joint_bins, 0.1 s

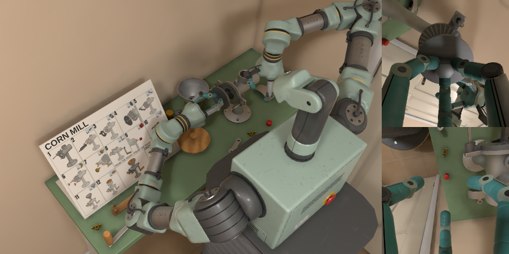R joints 119 61 -110 135 -108 102 -103, 346 -273 239, 0 0 -100, 78 -62 0, 68, tips 0 -42 146, 37 21 146, -36 21 147. L joints 37 16 -53 96 -87 42 -10, 456 -155 173, 5 -100 -4, 88 2 48, 17, tips 0 16 146, 15 -9 146, -14 -9 146. Torso joints 384. Base. Camera -216 516 1227, 48 -39 -79, -63 -77 0

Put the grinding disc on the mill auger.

128 128 128 128 128 128 128 122 128 128 128 128 128 128 128 128 128 128 128 128 128 129 128 127 34 128 128 128 128 128 128 128 128 128 128 128 128 128
